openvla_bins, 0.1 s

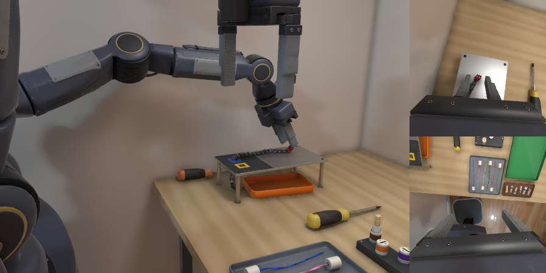R 65 -73 481, 0 96 28, 51 24 -82, 110. L 228 10 986, 44 79 41, 45 20 -87, 32. Camera 410, -1 -96 -28

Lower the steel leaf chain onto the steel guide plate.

128 128 128 128 128 128 255 123 115 122 128 128 128 74
